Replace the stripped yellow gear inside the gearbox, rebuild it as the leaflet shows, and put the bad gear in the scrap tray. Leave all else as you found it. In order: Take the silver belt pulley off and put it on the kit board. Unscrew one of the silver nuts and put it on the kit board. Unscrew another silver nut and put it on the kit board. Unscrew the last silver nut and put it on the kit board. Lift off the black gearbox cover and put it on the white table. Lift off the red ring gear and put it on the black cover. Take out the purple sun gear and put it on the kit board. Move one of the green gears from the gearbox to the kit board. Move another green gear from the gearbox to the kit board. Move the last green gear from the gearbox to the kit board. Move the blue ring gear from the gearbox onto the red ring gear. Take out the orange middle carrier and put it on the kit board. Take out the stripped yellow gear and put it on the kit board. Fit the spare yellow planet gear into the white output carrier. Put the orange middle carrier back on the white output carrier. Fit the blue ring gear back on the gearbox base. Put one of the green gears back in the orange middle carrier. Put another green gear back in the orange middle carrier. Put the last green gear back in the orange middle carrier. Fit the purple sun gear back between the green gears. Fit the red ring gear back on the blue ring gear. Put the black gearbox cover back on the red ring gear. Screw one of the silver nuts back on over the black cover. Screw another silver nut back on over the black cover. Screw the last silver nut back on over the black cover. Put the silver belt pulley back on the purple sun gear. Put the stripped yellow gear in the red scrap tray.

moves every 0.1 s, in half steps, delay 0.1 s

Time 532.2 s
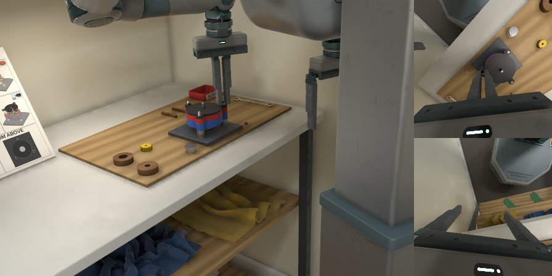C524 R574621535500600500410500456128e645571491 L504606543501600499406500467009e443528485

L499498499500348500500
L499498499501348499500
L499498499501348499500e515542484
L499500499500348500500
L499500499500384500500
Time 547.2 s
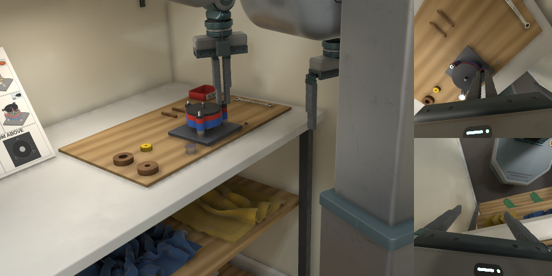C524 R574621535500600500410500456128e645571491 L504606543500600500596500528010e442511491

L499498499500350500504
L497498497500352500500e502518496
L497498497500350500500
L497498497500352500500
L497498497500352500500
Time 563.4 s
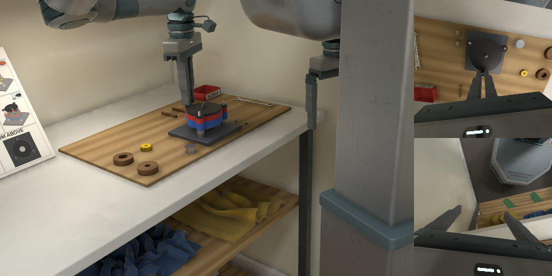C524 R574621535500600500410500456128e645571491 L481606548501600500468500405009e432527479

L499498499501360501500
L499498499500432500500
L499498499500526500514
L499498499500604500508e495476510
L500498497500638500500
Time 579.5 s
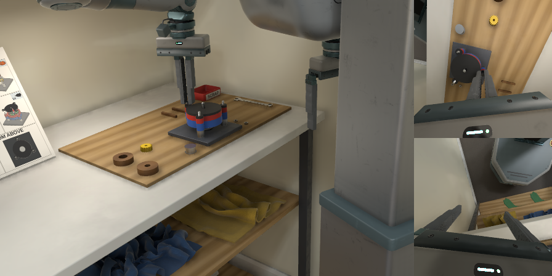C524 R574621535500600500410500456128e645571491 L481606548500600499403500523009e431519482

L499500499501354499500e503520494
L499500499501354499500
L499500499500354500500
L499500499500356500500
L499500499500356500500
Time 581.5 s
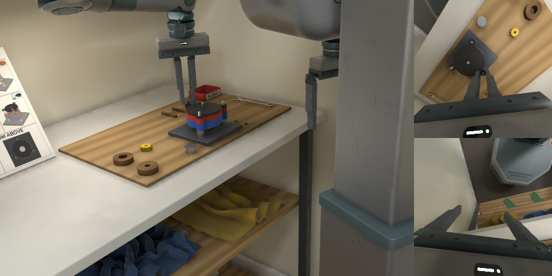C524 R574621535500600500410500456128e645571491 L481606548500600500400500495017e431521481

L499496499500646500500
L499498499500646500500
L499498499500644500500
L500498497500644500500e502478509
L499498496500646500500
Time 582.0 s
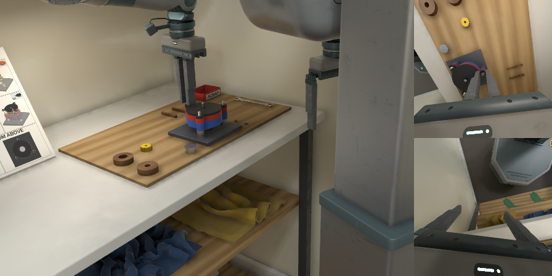C524 R574621535500600500410500456128e645571491 L481606548500600500447500585017e431516483

L500498497500646500500
L500498497500646500500
L499498499500646500500e503484506
L497498497500646500500
L499496499500644500500
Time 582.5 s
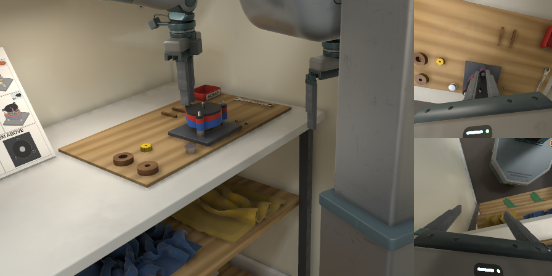C524 R574621535500600500410500456128e645571491 L481606548499600500549501587017e431513484

L500496497500644500500
L500498497500644500500e504490504
L500498497500642500500
L499498499500608500500
L497498497500562500500
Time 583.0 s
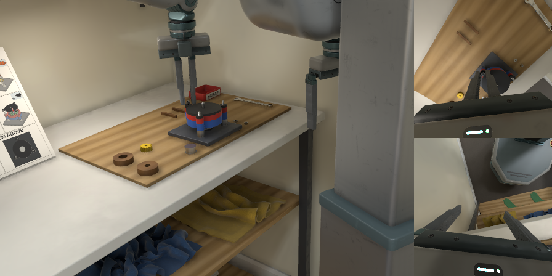C524 R574621535500600500410500456128e645571491 L481606548499600500600501502017e431510485

hold
hold
L500498497
hold
L500498497501482499489
L500498497501438499500e501502501
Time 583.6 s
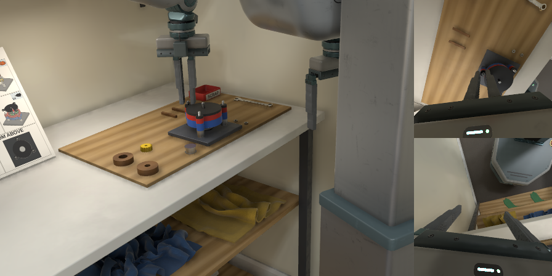C524 R574621535500600500410500456128e645571491 L481606548499600500599501485017e431509485

L499498499500394500500
L499498499500366500500
L499498499500356500500
L500498497500354500500e502514496
L500498497500354500500
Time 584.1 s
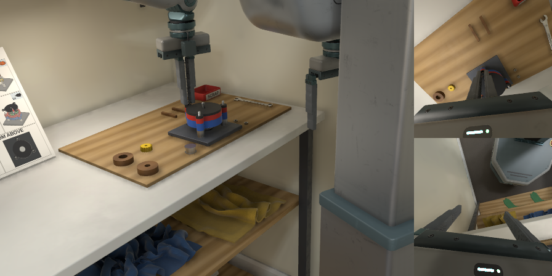C524 R574621535500600500410500456128e645571491 L481606548499600500586501551009e431511484

L500498497500354500500
L500498497500354500500e502514496
L500498497500354500500
L500498497500354500500
L500498497500354500500
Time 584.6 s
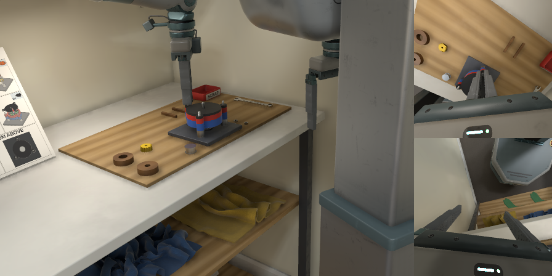C524 R574621535500600500410500456128e645571491 L481606548500600499497501600009e431514483

L500498497500352500500e502516496
L500498497500352500500
L499498499500354500500
L499498499500354500500
L499498499500354500500e503522492
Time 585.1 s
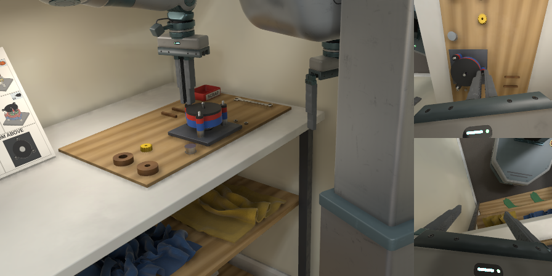C524 R574621535500600500410500456128e645571491 L481606548500600499411500545009e431517482

L499498499501354501500
L499498499501354501500
L499498499501354501500e503524492
L499498499501354499500
L499498499501352499500
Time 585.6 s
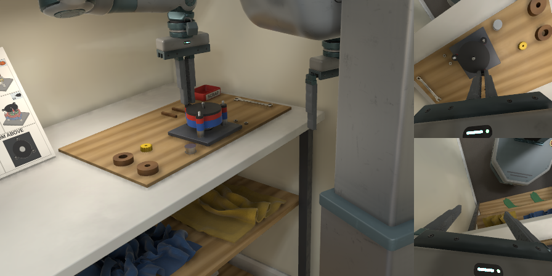C524 R574621535500600500410500456128e645571491 L481606548500600499417500444009e432522480

L499498499501352499500e506526492
L499498499500354500500
L499496499500372500495
L499494499500416500500
L500492497
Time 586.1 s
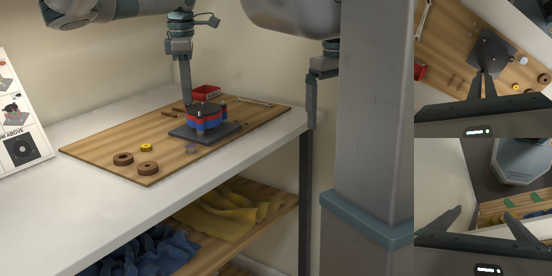C524 R574621535500600500410500456128e645571491 L481605548501600500508500400009e432528478

L500492497501488501500
hold
hold
hold
hold
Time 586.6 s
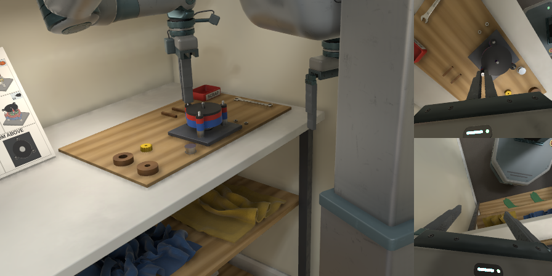C524 R574621535500600500410500456128e645571491 L481604548500600500526500403009e433529478

L499478499
L503460500500504500500
L529462514500518500500e520476525
L561484528499536499500e553480543
L599506545499554499500e591486558
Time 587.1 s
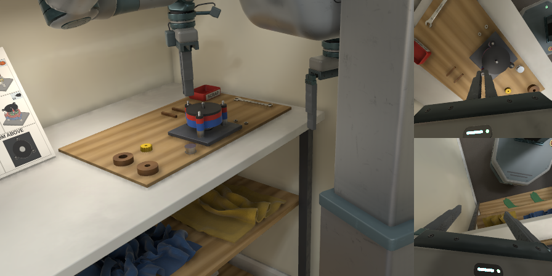C524 R574621535500600500410500456128e645571491 L483600549500600500521500402009e432527479

L612518554500564500500
L607532551503560500500
L585550539503550500500
L550576522503530500500
L522594509
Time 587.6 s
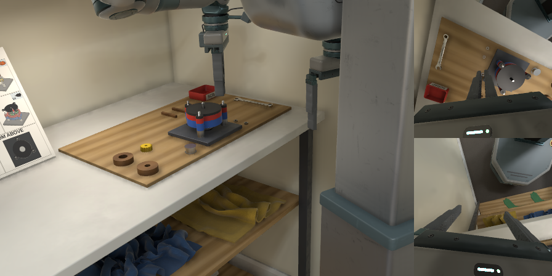C524 R574621535500600500410500456128e645571491 L504606559500600499481499402009e453526490

L503596500
L497580497
L497550497
hold
hold
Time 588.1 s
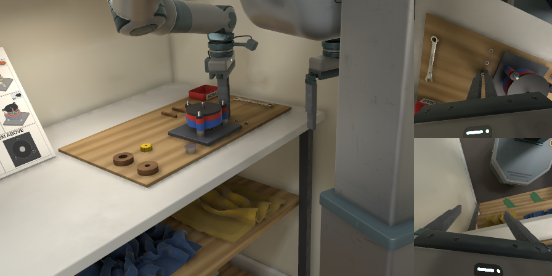C524 R574621535500600500410500456128e645571491 L505623560500600500477500403009e463534489

hold
L500498497500500500514
L500498497500500500509e504494504
hold
hold
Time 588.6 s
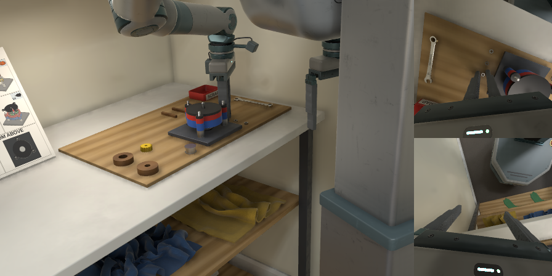C524 R574621535500600500410500456128e645571491 L505624560500600500477500403018e463534489

L499490499
L499456499
L499414499
L500382497
L499376496e465440515
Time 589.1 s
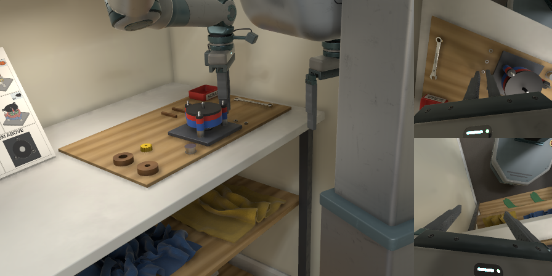C524 R574621535500600500410500456128e645571492 L505615561500600500477500403018e461532490

L499402496
L499434496499502499500
L493468487499506499500
L484486474500516500540
L460494439500538500540
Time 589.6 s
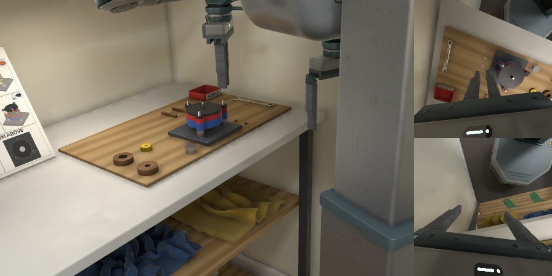C524 R574621535500600500410500456128e645571491 L505599560501600500475500403018e454523492

L439498407500560500540
L426502386500570500540e381500441
L431504392499568499540
L452504424497548500513
L476504459
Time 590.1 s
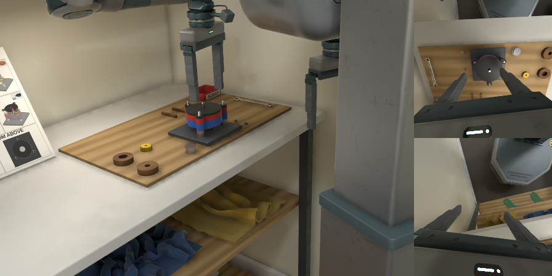C524 R574621535500600500410500456128e645571491 L493600541500600501438501421101e434523482

L493514487
L499524496
L500524497
hold
hold
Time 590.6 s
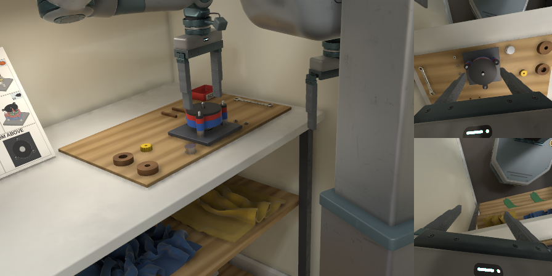C524 R574621535500600500410500456128e645571491 L491603539500600500433500426101e431524479

hold
hold
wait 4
L499514499
L499528501500498500500
L499528501
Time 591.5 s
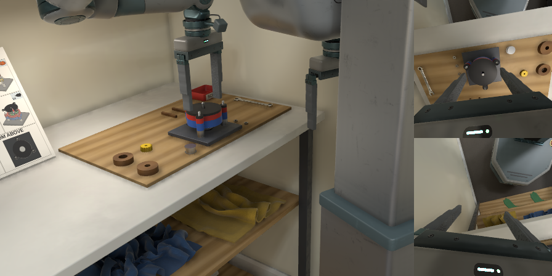C524 R574621535500600500410500456128e645571491 L491605539500600500433500425101e431525479

L500516500
hold
hold
hold
L499496496501500499485
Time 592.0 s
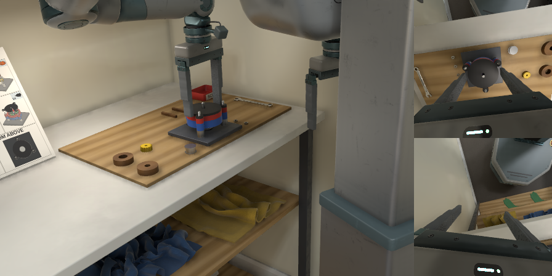C524 R574621535500600500410500456128e645571491 L491608539500600499434500425101e432527479

hold
L499498499
L499498499
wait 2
L500490497
L500480497
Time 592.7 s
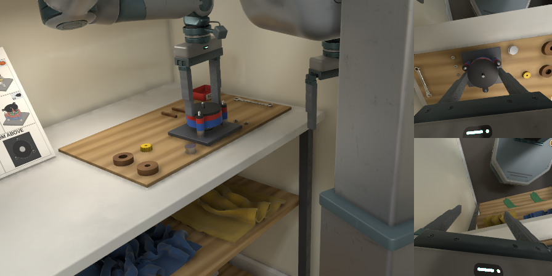C524 R574621535500600500410500456128e645571491 L491608539501600500434500425091e432527479

L499462499
L499454499
L499460499
hold
hold
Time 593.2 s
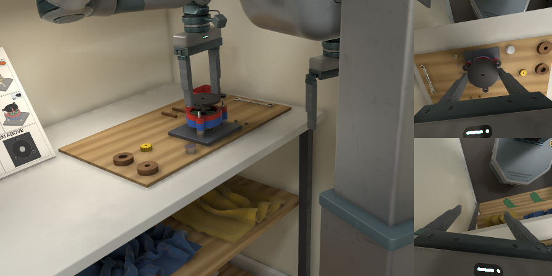C524 R574621535500600500410500456128e645571491 L491601539501600500434501425091e431524479

hold
hold
L472490455e461492476
L444484413e422490444
L416486376e392492415
L411498364e393500400
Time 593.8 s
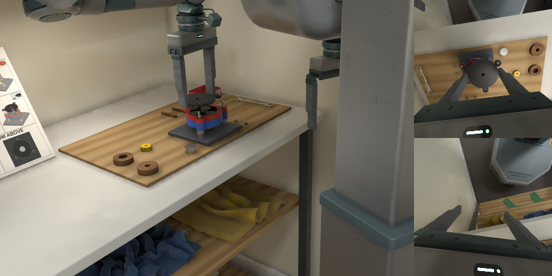C524 R574621535500600500410500456128e645571491 L486599532500600501434501425091e425523476

L410514363e401506392
L414526365e412510386
L415534366e418508380
L414538367e425508374
L414540367e429500369
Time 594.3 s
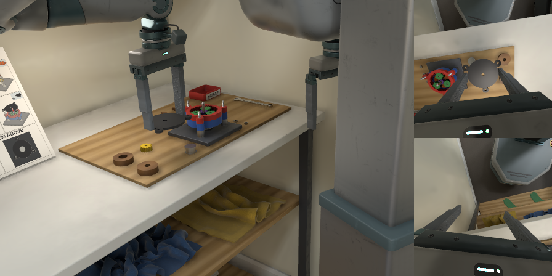C524 R574621535500600500410500456128e645571491 L467603504501600501434501425091e404524453

L414540367
L415540369
L415540369
L415538369499500501500
L421536375
